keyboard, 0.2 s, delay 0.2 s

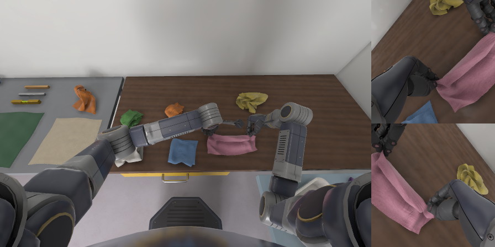R 302 620 337, 0 97 -23, -31 22 93, 0, tips 17 45 124, 23 54 127, 6 50 126, -13 47 122, -27 49 110. L 119 619 336, 1 97 -23, -24 -22 -95, 0, tips 13 -49 122, 22 -55 127, 3 -49 125, -13 -46 122, -28 -49 109. Base. Head 0 57. Camera 1470, 0 84 54, 100 0 0

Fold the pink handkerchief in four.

R> f2 w4 k1 L> f2 w5
